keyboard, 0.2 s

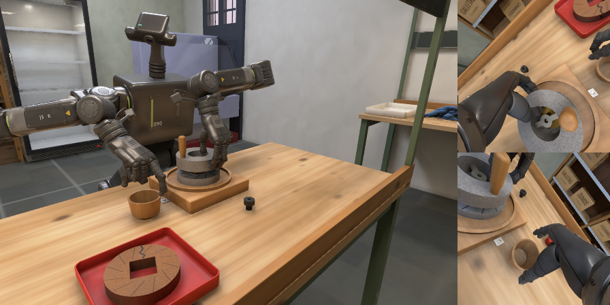R -220 313 665, 0 100 0, 95 0 -32, 96, tips 15 -11 123, 24 105 125, 6 106 126, -10 41 66, -21 39 60. L -57 282 784, -21 96 20, -66 -29 69, 30, tips 15 -25 124, 24 -69 125, 6 -70 125, -10 -43 56, -22 -42 51. Base. Camera 394, 0 31 95, 100 -1 0

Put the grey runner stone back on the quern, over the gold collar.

L> f4 x15
